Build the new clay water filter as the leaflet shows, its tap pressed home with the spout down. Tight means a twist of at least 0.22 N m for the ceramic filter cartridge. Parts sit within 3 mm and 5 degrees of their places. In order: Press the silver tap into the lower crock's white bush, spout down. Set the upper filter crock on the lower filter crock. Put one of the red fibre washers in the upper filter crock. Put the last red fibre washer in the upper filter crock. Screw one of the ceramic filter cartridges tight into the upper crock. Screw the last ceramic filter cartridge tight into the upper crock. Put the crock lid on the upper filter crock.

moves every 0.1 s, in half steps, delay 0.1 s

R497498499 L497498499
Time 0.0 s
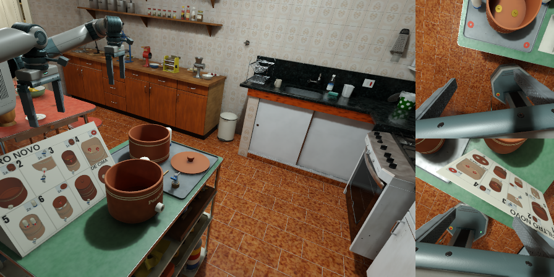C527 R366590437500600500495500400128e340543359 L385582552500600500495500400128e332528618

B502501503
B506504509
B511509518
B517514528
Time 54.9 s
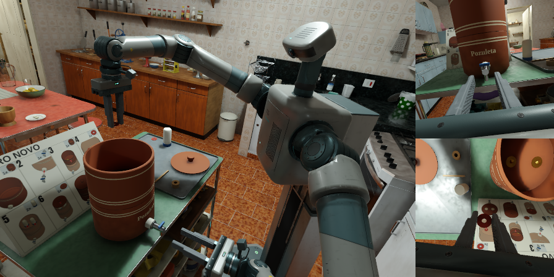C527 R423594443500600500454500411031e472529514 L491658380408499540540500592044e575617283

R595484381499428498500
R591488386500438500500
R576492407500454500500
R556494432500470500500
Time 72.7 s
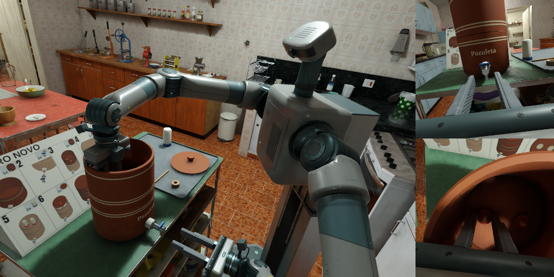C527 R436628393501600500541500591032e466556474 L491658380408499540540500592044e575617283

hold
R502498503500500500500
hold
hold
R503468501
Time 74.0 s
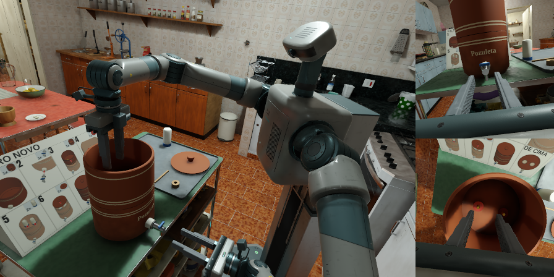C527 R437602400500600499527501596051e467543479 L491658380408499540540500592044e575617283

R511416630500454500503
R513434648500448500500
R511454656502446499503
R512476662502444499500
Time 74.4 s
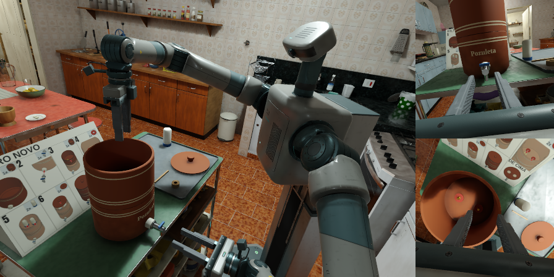C527 R439589422500600499500501600057e468536498 L491658380408499540540500592044e575617283

R512496662502442499503
R513522660502440499500e521534643
R511548653502440499503e525544633
R509582631502442499500
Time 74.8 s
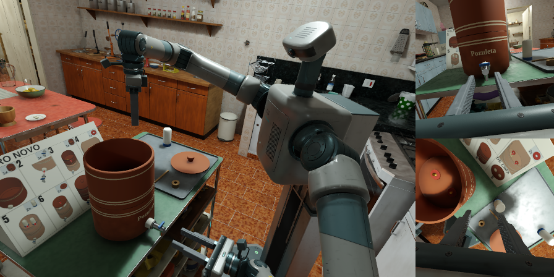C527 R440589448500600499467501594063e470538523 L491658380408499540540500592044e575617283

R509612605502446499500
R506636567502450499500
R505650537502452499500
R504654514501458502500e497586518
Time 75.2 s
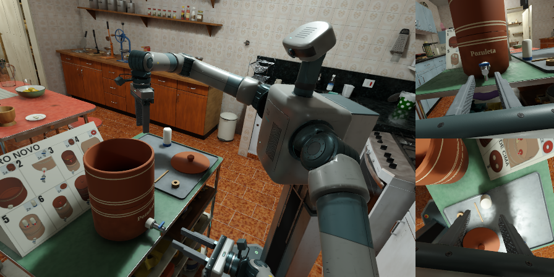C527 R441608465500600500439501579063e474550542 L491658380408499540540500592044e575617283

R503648505501464502503e496578509
R503620501501472502500e497564502
R503590501500482500500e498548501
R503552501500490500500
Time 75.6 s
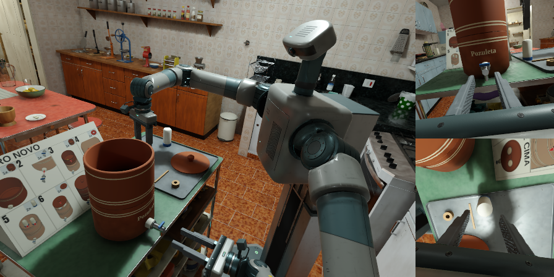C527 R441632466500600500424500565066e474563544 L491658380408499540540500592044e575616283

R503524501
hold
hold
hold
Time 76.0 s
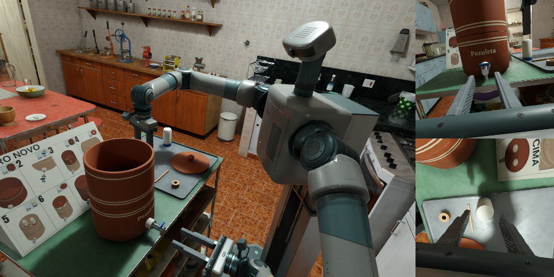C527 R442637466500600500422500563066e474567544 L491658380408499540540500592044e575617283

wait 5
R502498499
hold
hold
hold
hold
R502522503
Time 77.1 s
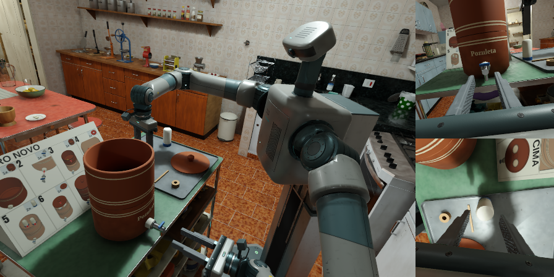C527 R442637465500600500422500563066e474567544 L491658380408499540540500592044e575617283

R502548503498500501500
R502570503
R502576503
R501566502
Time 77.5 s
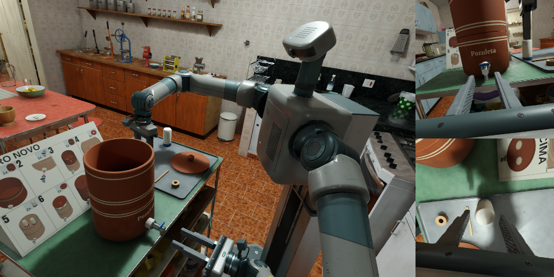C527 R442644465500600500422500563066e474571544 L491658380408499540540500592044e575617283

R503552501
R503530501
hold
hold
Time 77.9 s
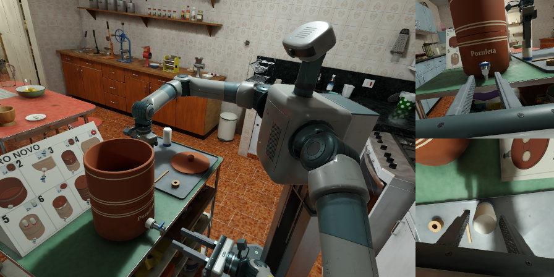C527 R442653465500600500422500563066e474576544 L491658380408499540540500592044e575617283

hold
R501498502500500500460
R501498502500500500460
R501498502500500500460
R501498502500500500490
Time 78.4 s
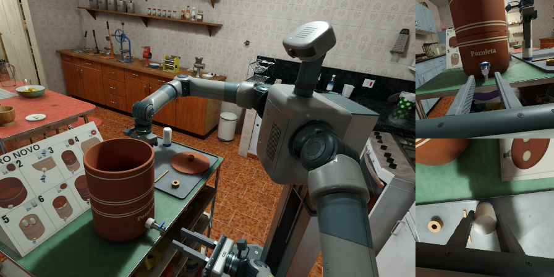C527 R442653465500600500422500563047e474576544 L491658380408499540540500592044e575617283

R501498502500500500490
R503498501500500500490
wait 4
R501484502
R501466502
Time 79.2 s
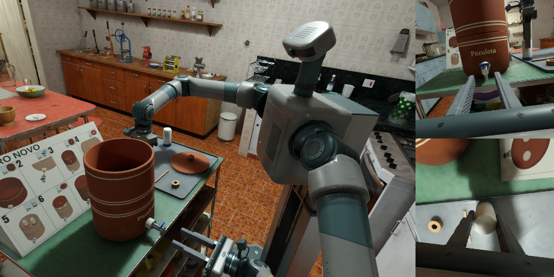C527 R442653465500600500422500563047e474576544 L491658380408499540540500592044e575617283

R501434502
R503406501
R503374501e500432500 Le500500500
R503354501e500418496
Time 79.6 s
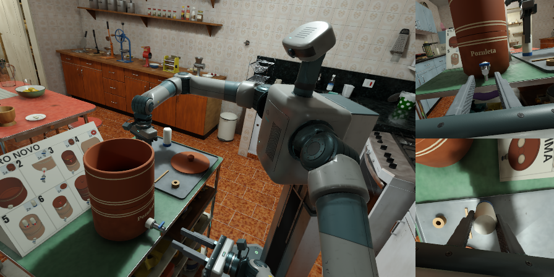C527 R442645466500600500422500563047e474572544 L491658380408499540540500592044e575617283

R501340502
R503336501
R503336501
R502338499
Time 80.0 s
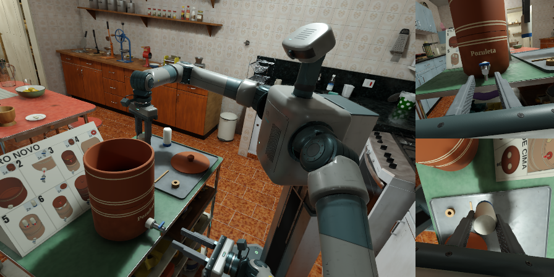C527 R442620465500600500422500563047e474558544 L491658380408499540540500592044e575617282

R502346492e501418471
R500358474e498422459
R499378439e488426428
R497400405e479436395
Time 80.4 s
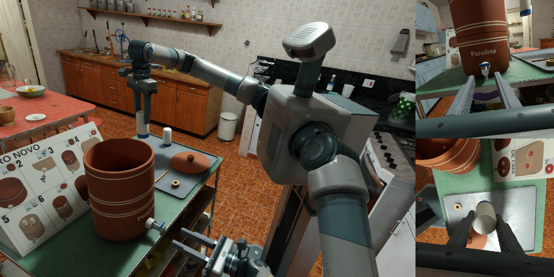C527 R441593464500600500422500563047e475544540 L491658380408499540540500592044e575617283

R494420374e475446369
R494438355e475456355
R493456346e481468349
R494468343e488472342
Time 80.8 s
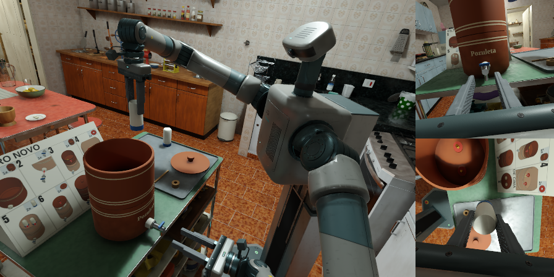C527 R440579445501600500422500563047e471535521 L491658380408499540540500592044e575617283

R493478342e498480338
R493484342e506486336
R493490346e515492335
R494494355
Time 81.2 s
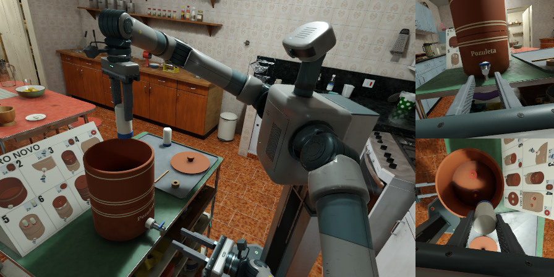C527 R438575418501600500422500563047e470530494 L491658380408499540540500592044e575617283

R494498381
R497498412
R498498452
R500498481
